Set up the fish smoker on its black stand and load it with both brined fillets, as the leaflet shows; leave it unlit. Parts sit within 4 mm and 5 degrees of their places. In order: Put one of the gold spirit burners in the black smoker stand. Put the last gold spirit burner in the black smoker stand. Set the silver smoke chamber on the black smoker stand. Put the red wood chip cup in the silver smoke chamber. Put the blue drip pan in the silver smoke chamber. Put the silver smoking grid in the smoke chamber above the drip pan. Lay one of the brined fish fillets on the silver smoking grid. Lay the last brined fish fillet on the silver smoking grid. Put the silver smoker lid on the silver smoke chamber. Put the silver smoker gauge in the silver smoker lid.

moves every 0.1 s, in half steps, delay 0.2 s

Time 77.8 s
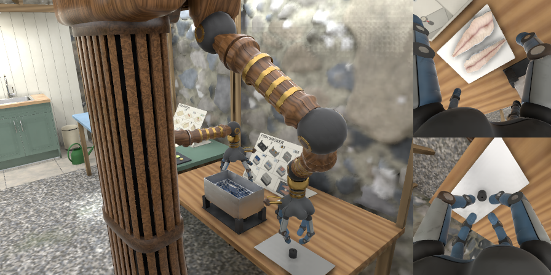C519 R581687497500600500580500559049t500465679i535500679m500534679r466500679e565554416 L538688641505600505569500428185t500603679i641500662m500399679r354500657e442608588

L498422502t500498500
L498434502t500499500m500501500
L498468502t500491502i503500497m500514502r504500503
L501508504t500499500i505500495m500499500r501500500
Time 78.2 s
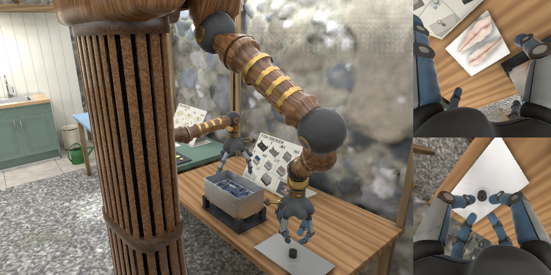C519 R581687497500600500580500559049t500465679i535500679m500534679r466500679e565554416 L538673641506600505569500428180t500600679i641500662m500401679r354500657e442608589

L501548504t500492501i504500497m500512502r503500502
L500578502t500504498i509500492m500493498r497500498
L498592500t500503499i505500496
L496590499i503500497
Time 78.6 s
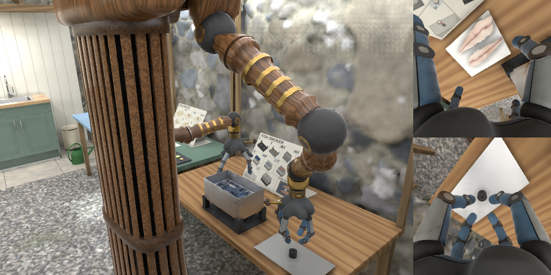C519 R581687497500600500580500559049t500465679i535500679m500534679r466500679e565554416 L539682642505600505570500428166t500594680i643500660m500408681r356500659e444608588

L496584499
L496572499i501500499m500499500
L498554500i503500497
L496538501
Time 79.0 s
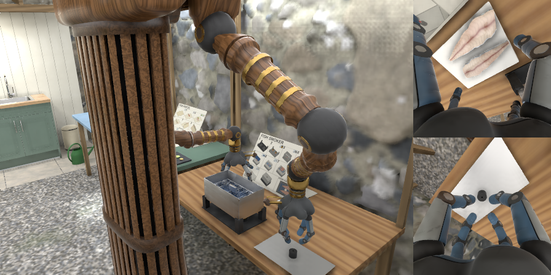C519 R581687497500600500580500559049t500465679i535500679m500534679r466500679e565554416 L539701642504600505569500428179t500599679i643500660m500401679r354500657e447608588

L496524499
L496512499
hold
Li504500496
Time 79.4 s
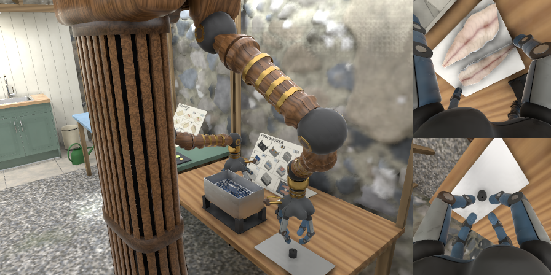C519 R581687497500600500580500559049t500465679i535500679m500534679r466500679e565554416 L539707642505600505569500428179t500599679i643500660m500401679r354500658e448607588

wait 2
Lt500495500i503500498m500504500
Lt500490500m500510500
Lt500488500m500512500
Lt500500501m500512500
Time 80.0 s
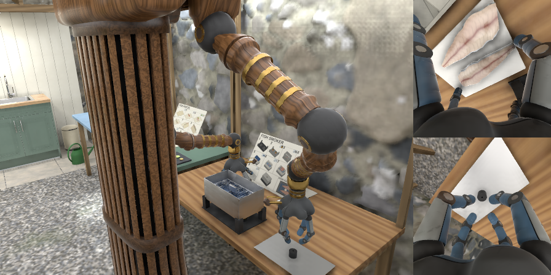C519 R581687497500600500580500559049t500465679i535500679m500534679r466500679e565554416 L538707642505600505569500428175t500597679i644500659m500402679r354500658e448608588

Lt500507500m500511500
Lt500501501i499500501m500505501r501500501
Lt500491501i493500506m500512501r504500504
Lt500483502m500518501r508500507
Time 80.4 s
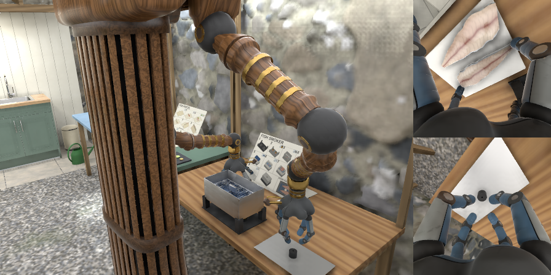C519 R581687497500600500580500559049t500465679i535500679m500534679r466500679e565554416 L538707642505600505569500428161t500596679i646500657m500415679r354500658e448608588

L498500500i492500506m500520500r509500508
Lt500481500i492500506m500525499r508500507
Li492500506r509500507
Li492500505m500525499r507500505
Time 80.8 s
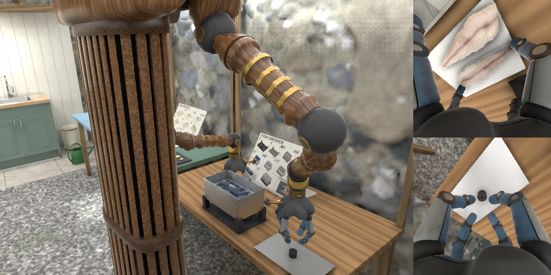C519 R581687497500600500580500559049t500465679i535500679m500534679r466500679e565554416 L539707642505600505569500428155t500591680i638500664m500417680r362500664e448607588

Li492500505m500523499r505500504
L498494500i492500505m500525498
L498482500i492500505
L498466500i491500505
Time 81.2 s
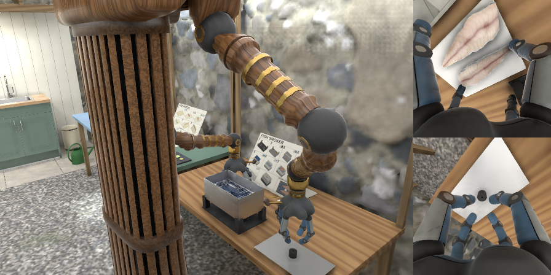C519 R581687497500600500580500559049t500465679i535500679m500534679r466500679e565554416 L538707642505600505569501428151t500588679i629500670m500418679r371500671e448608588

L496442501i493500504m501523499r501500501
L496422501
L498406500i496500502
L498398500
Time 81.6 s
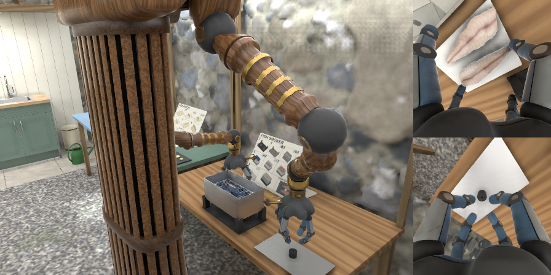C519 R581687497500600500580500559049t500465679i535500679m500534679r466500679e565554416 L538697642505600505569500428150t500589679i619500676m500419679r370500671e444608588

L498394500
L498400498498504502500
L498416492500514502500
L499436484501526504500
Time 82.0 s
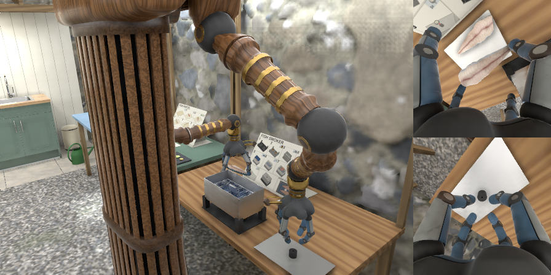C519 R581687497500600500580500559049t500465679i535500679m500534679r466500679e565554416 L538672641506600505568500427150t500589679i617500677m500419679r373500673e442608589

L497456476499538504500
L498472470499548504500
L497484466501556506500
L498490464501560506500
